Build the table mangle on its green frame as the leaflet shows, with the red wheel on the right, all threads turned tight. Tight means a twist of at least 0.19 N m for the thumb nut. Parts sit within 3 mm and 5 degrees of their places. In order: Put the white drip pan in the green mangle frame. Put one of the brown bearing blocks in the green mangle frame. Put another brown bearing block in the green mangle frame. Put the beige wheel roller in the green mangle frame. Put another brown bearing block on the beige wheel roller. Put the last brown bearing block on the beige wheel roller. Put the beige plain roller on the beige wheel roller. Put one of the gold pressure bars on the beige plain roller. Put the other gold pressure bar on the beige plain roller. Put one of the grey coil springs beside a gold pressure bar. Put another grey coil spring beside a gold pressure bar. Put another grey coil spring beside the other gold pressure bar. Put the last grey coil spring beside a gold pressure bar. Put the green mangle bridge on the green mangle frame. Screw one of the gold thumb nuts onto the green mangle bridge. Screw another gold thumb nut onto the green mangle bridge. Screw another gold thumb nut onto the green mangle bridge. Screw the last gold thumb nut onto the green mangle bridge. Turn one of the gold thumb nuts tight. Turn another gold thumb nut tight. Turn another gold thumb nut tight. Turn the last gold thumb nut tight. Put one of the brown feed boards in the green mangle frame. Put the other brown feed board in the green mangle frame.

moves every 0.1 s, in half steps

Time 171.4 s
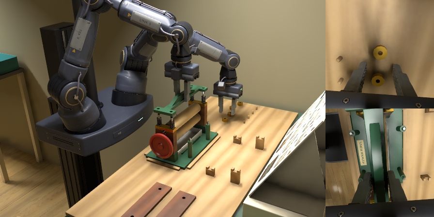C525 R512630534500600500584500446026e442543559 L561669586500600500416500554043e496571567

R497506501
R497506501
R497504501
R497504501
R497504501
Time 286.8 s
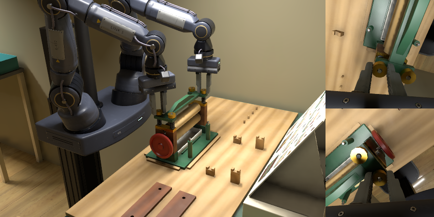C525 R491631513501600500405501470023e421538521 L533632555500600500412500547023e463548582

R497500501500604500500e506496520 L498500504500602500500
R497500501500602500500 L498500504500600500500
R497500501500602500500 L499500502500602500500
R499500502500602500500 L499500502500604500500e529486534
R499500502500602500500 L499500502500604500500
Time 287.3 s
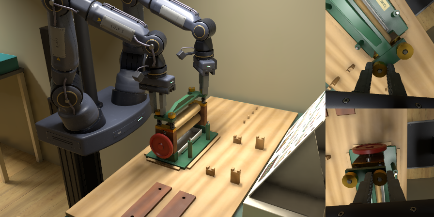C525 R491631513500600500416501554023e422537525 L533632555500600500479500598023e471542593

R499500502501602498500 L499500502500600500500
R499500502501602498500 L499500502500602500500
R499500502500600500500e509496524 L499500502498600499500e527492529
R499500502500604500500 L499500502498602499500
R500500500501604498500 L499500502500604500500
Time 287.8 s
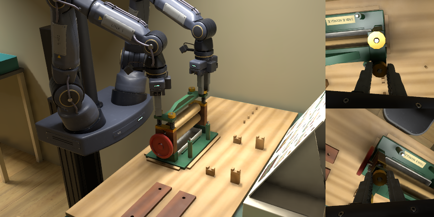C525 R491632514500600500507500600023e423536531 L533632555500600500575500566023e479540601

R500500500501602498500 L497500501500602500500
R500500500501602498500 L497500501500602500500
R500500500501600498500e512500532 L497500501500600500500e522500520
R500500500501594498500 L497500501498594499500
R498500499501578498500 L497500501498578499500
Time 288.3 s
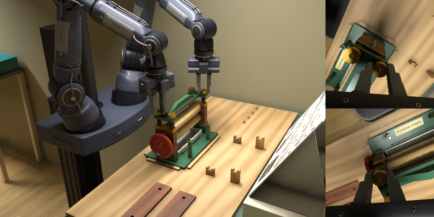C525 R491632514500600500579500561023e426536538 L533632555500600500599500487023e486539608

R498500499501562498500 L497500501500562500500
R498500499500546500500 L497500501500546500500
R498500499500532500500 L497500501500532500500
R498500499500524500500 L497500501500524500500
R498500499500516500500 L497500501500514500500
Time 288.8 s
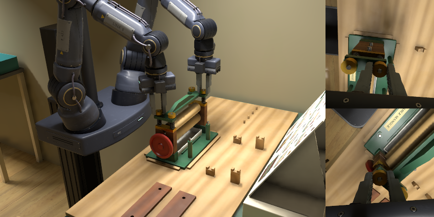C525 R491632514500600500597500525023e427536541 L533632555500600499585500448023e488540611

L497500501500508500500
hold
hold
R498500499500504500513 L497500501500502500513
hold
hold
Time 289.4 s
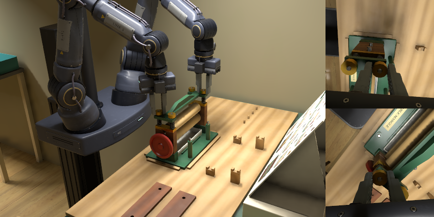C525 R491632514500600500597500523023e427536541 L533632555500600499584500447026e489540611

hold
hold
hold
R498490504 L499490502
R498474504 L499472502
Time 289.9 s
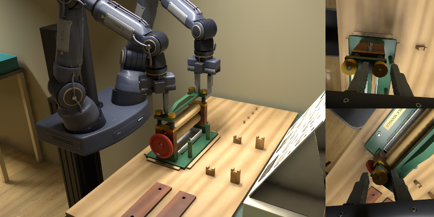C525 R491631513500600500598500522036e427536542 L533631555500600500584500446036e489540611

R496464498 L500464504
R491470492 L503470512
R482482477 L515480526500500500504e495496515
R469492456 L530486552e501496527
R467504440500504500504 L537484571495500502517e505494548
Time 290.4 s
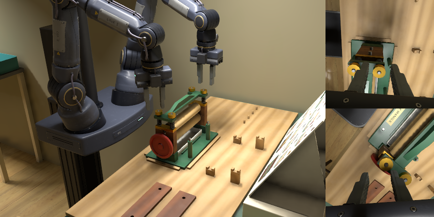C525 R487625508500600500598500522036e422535538 L536624561500600499584500446036e488538617

R482516431498514499500 L534470582488500508500
R499528428498522499509 L527456584482500512524
R514538428500528500500 L521448583481500514500
R522546424500534500510 L515448572481502514513
R525548422500536500500 L509460554484502511500
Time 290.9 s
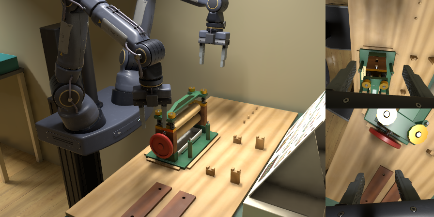C525 R487632490500600500600500503051e435539533 L543615581491599486584500446078e487538636

R524550419500536500506e586540472 L503474532491500507500
R524548419499536497500 L499488513
R526546420499536497506 L498496504
R525546422498534499500
R525548423498534499504
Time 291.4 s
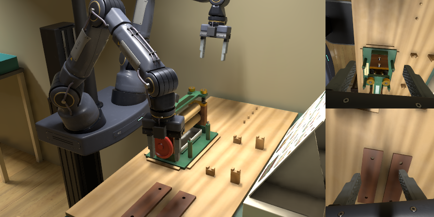C525 R496647466500600500594500466064e456552523 L545610587487597479584500445080e486538639

R524552425499534497500
R519558432499530497503
R511568444500522500500
R504566460500514500500
R499556478
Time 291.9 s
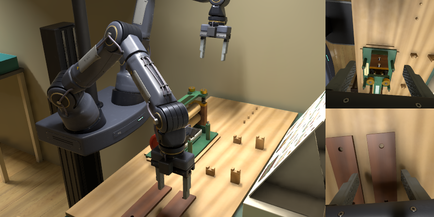C525 R500665449499600501583501445071e468568509 L545610587487597480584500445080e486538639

R495536491
R496516498
hold
hold
hold
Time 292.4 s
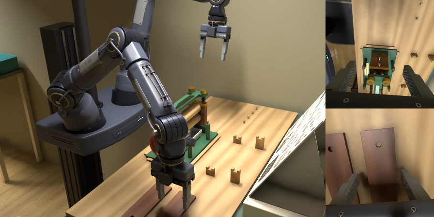C525 R500670447500600500583500444071e469571507 L544610587487597480584500445080e486538639

hold
R494510489498498499500
R492524479
R489530480501498498500
R489526484
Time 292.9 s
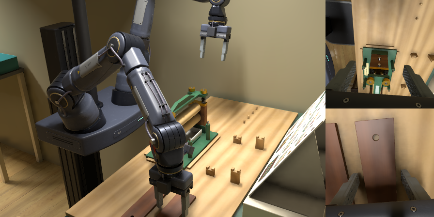C525 R499674444500600500584500446071e469574504 L545610587487597480584500445080e486538639

R492514492
R496504498
hold
R497498501500500500471
hold
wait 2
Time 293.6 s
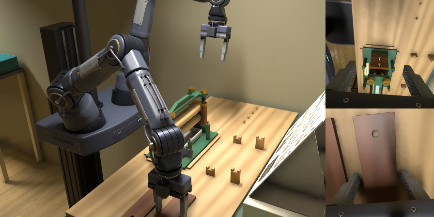C525 R498676443501600500584499446063e469575503 L545610587487597480584500445080e486538639

hold
hold
hold
hold
R499480502499500502500
R501460503
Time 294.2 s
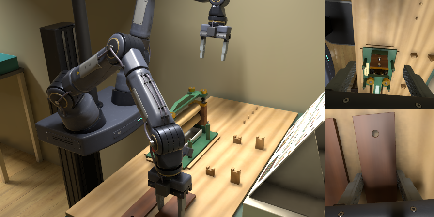C525 R498673443500600500584500446055e469574503 L545610587487597480584500445080e486538639

R504440511e497476523
R508432521
R519442541501500503500
R529460558
R539474576503500503500
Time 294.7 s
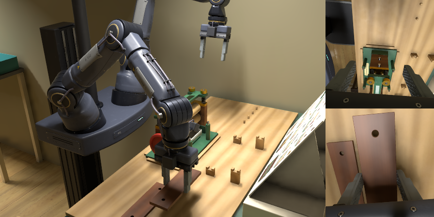C525 R504659453499600500584501446055e468566512 L545610587487597480584500445080e486538639

R543482586503500503500
R546484590503500503500
R545484592503500503500
R545484592503500503500
R546484590503500503500e515502555
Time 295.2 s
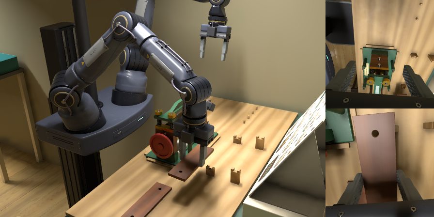C525 R517655478495600502584506446055e471563527 L545610587487597480584500445080e486538639

R546484590
R546486590503500503500
R546484590
R546484590503500503500
R542484590503500503500
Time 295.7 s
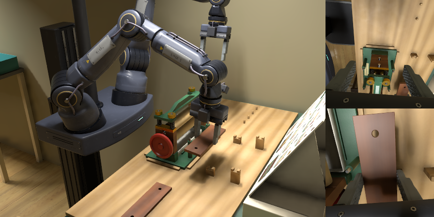C525 R528652501492600504583509446055e474564541 L545610587487597480584500445080e486538639

R533488584
R512490573502500501500
R490494568504500502500
R473498558e482484540
R462502547501500503500
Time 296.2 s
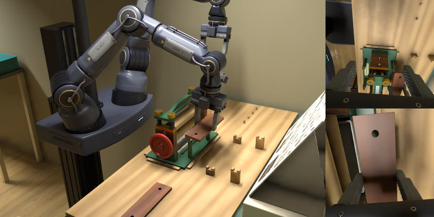C525 R529650522490599506583512446055e472563552 L545610587487597480584500445080e486538639

R469506530
R482508516
R491504507
R495500502
hold
hold
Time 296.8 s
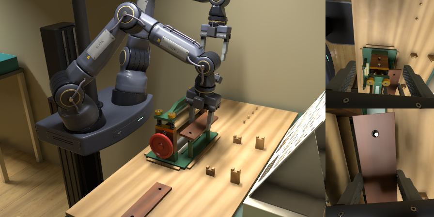C525 R526652526489599506583512446055e469561556 L545610587487597480584500445080e486538639

hold
hold
R497498497
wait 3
R498502499501500498500
R496506498
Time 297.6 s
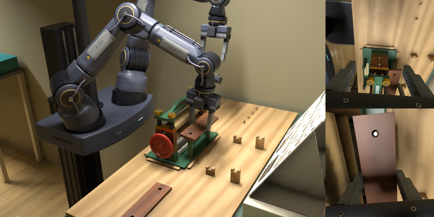C525 R526652525490599506583512446055e469561555 L545610587487597480584500445080e486538639

R496508498501498498500
R496510500
R496510500
R496510498
R498510499
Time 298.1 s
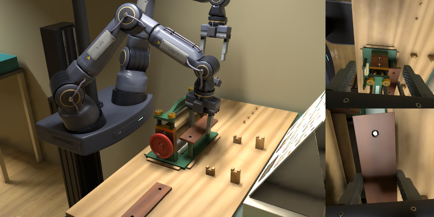C525 R526655525490599506584512446055e470561555 L545610587487597480584500445080e486538639

R498510499
R498510499
R498504499501500498500
hold
hold
R498502499501500498510
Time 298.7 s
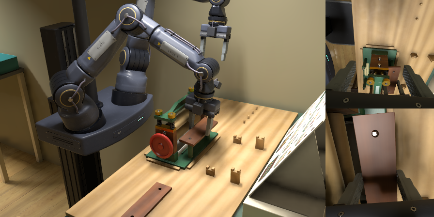C525 R526657525490599506583512446055e471562555 L545610587487597480584500445080e486538639

R498502499501500498506
hold
hold
hold
R498498499502500501500
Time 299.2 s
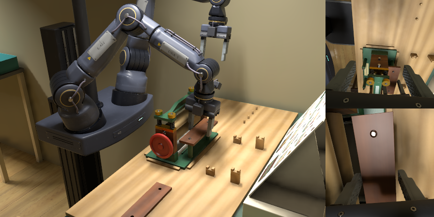C525 R526657525491599507583512446061e471562555 L545610587487597480584500445080e486538639

R498490499
R501478498
R507466494
R517466486
R531470474
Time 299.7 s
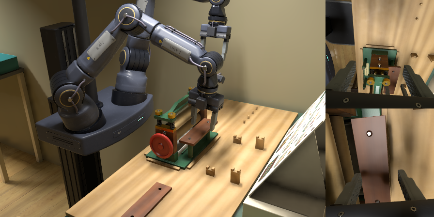C525 R529650523490599507583512446061e470561553 L545610587487597480584500445080e486538639

R536476463
R526480455499500497500
R500486445497500497500
R474488434497500497500
R457490423498500495500
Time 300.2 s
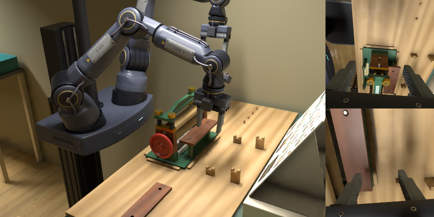C525 R531646508492600506584509446061e473563545 L545610587487597480584500445080e486538639

R447492411496500494500
R444492413494500493500e479478469
R442492412496500494500e479482467
R442492414496500494500
R437498414496500494503
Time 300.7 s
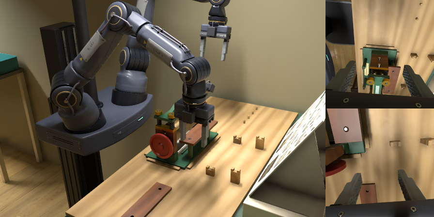C525 R516645483499600502584502446061e466557535 L545610587487597480584500445080e486538639

R433508423497500497500
R427520431496500498506
R421532442
R420540452
R421546457
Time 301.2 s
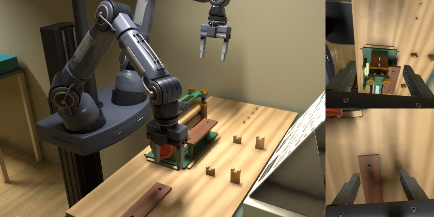C525 R495653466500600500584500446067e460554524 L545610587487597480584500445080e486538639

R429552463500500500504
R442564468
R458566475e513526464
R477554483e518526473
R491538492e514520482
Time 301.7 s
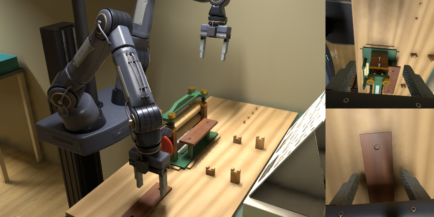C525 R484669459500600501584501446071e461558514 L545610587487597480584500445080e486538639

R494518498e506510492
Re501504498
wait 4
R499498502
hold
hold
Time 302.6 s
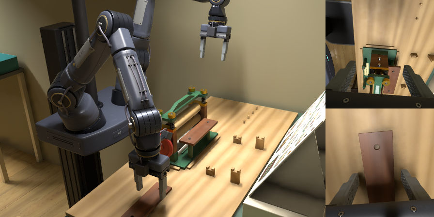C525 R484670459500600500584500446071e461560513 L545610587487597480584500445080e486538639

R491512492
R483524479
R483526479499500497500
R487522484
R491512492
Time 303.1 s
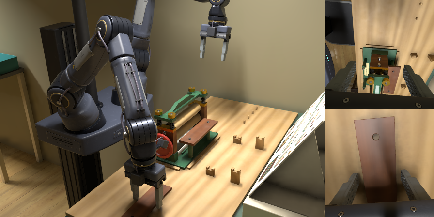C525 R481676455501600500584499446071e461562508 L545610587487597480584500445080e486538639

hold
hold
R500498500500500500471
hold
hold
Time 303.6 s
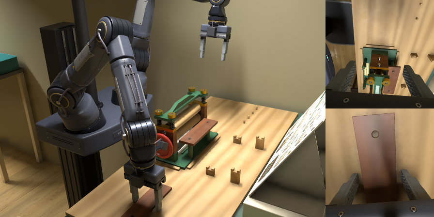C525 R481676454501600500584499446071e461563508 L545610587487597480584500445080e486538639

hold
hold
hold
hold
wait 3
R497478501
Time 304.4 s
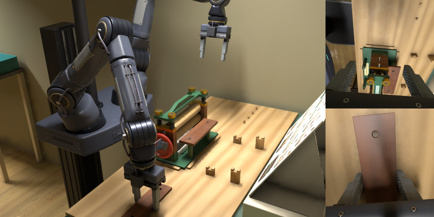C525 R480676454501600500584500446055e461563508 L545610587487597480584500445080e486538639

R497456503499500502500
R491438511
R483428523
R468438543
R454456561500500500500
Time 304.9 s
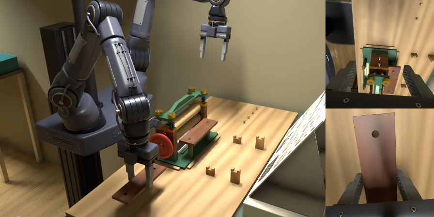C525 R475660461500600499584499446055e454552516 L544610587487597480584500445080e486538639

R446468575499500497500e448448554
R439472585e438448558
R436474586
R437476584498502499500
R446476590
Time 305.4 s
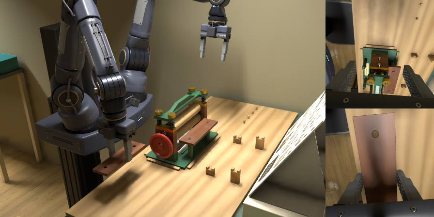C525 R459653484503600498584497445055e434539531 L544610587487597480584500445080e486538639

R457478595500500500500e412474558
R481482599499500497500e421482555
R506488601e450492561
R532492597498500499500
R549496593499500497500
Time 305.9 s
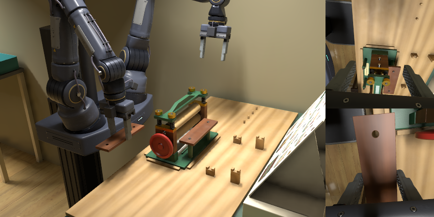C525 R460649510504600496584494445055e418535548 L545610587487597480584500445080e487538639

R557498595499500497500
R560500594500500496500
R559498591500498496500
R559498591500498496500
R559498589500500496500
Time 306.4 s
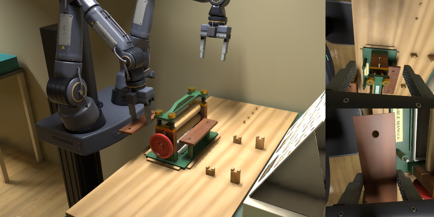C525 R476649535507600494584491446055e421538566 L545610587487597480584500445080e487538639

R559500580500500496500
R559500556500500496500
R563500532
R564502504499500497500
R560504487
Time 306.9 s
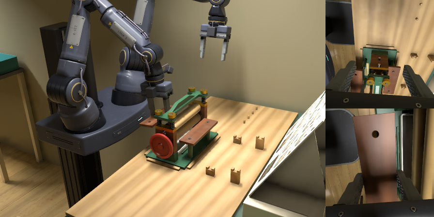C525 R493650545509599493583488446055e430543576 L545610587487597480584500445080e486538639

R543506486
R524508491
R508504497
hold
hold
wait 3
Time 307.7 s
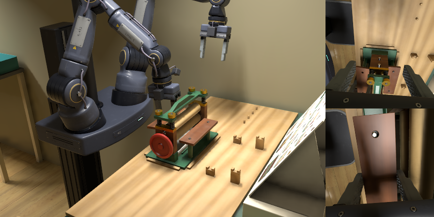C525 R498652544510599493583488446055e437545575 L545610587487597480584500445080e486538639

R496498498
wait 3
R496502498501500498500
R496506498
R494508498501498498500
R496508498
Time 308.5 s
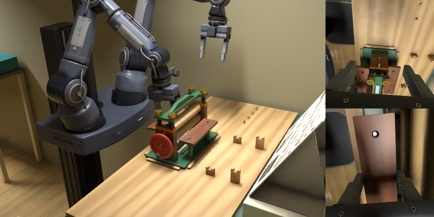C525 R498653543511599493583488446055e437545574 L545610587487597480584500445080e486538639

R498508499
R497510501
R496508500
R496506498
R498508499
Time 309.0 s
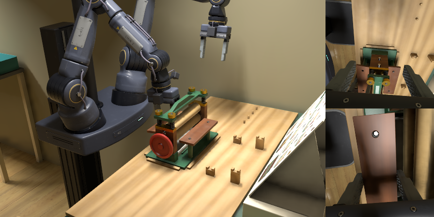C525 R498655543511599494584487447055e439546574 L545610587487597480584500445080e486538639

R498508499
R497508501
hold
R498498499
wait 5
R496498498500500500510
R496500498500500500506
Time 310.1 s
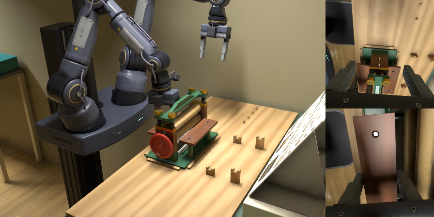C525 R498657543511599494583488446055e440546574 L545610587487597480584500445080e486538639

hold
hold
hold
R495488502
R492472503
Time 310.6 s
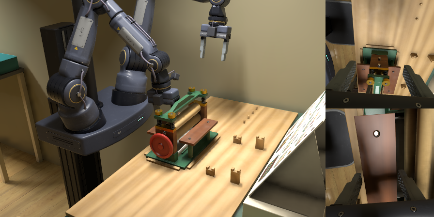C525 R497655543511599494584488446061e439546574 L545610587487597480584500445080e486538639

R483466510
R470468518
R456472520
R446474518
R444482498501500503500
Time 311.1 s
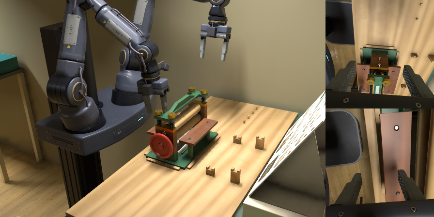C525 R487647547511599494584488447061e425542575 L545610587487597480584500445080e486538639

R446488468503500503500
R444490438502500505500
R438492421504500506500
R436492416504500506500
R435492413503500508500
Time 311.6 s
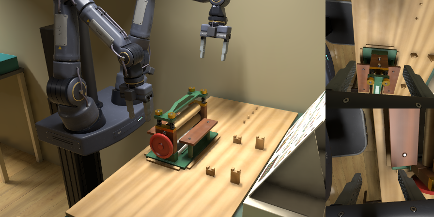C525 R474645531507600497584493446061e417536562 L545610587487597480584500445080e487538639

R436490411503500508500
R440490413501500507504
R442486414502500505500
R442478412500502504508
R446470409
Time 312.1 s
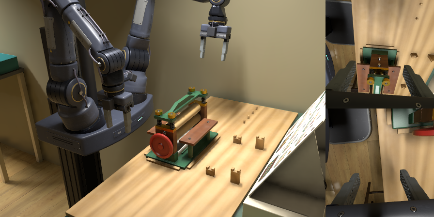C525 R458642507501600500584499446068e411534548 L545610587487597480584500445080e487538639

R451462411499500502505
R453460412
R453458412499500502505
R453458412
R455458413497500501500e482502462
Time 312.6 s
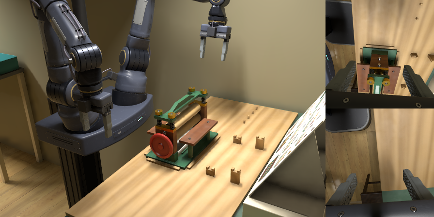C525 R445631483501600501584500446078e406534539 L545610587487597480584500445080e487538639

R462464427e479504463
R472474449
R482484470
R493494491499500502503
R498498499
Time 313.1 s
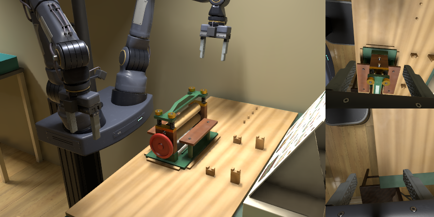C525 R439626471500600500584500446078e403535532 L545610587487597480584500445080e487538639

hold
hold
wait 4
R499498502
R500498504
hold
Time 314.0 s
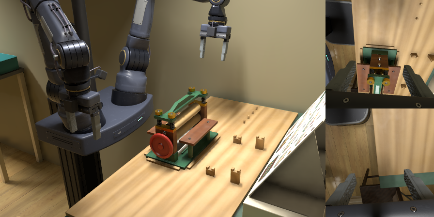C525 R439626471500600500584500446081e403535532 L544610587487597480584500445080e486538639

hold
hold
hold
hold
hold
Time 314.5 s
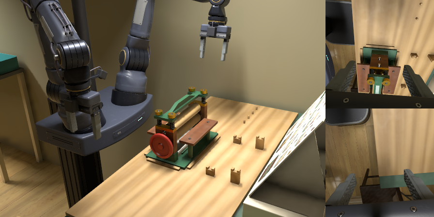C525 R439626471500600500584500446081e403535533 L544610587487597480584500445080e486538639

hold
R497500501
hold
hold
hold
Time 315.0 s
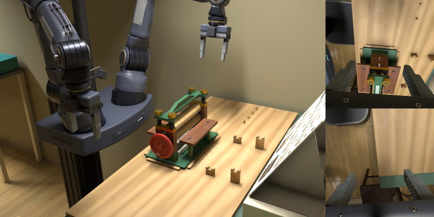C525 R439626471500600500584500446081e403535533 L545610587487597480584500445080e486538639

done
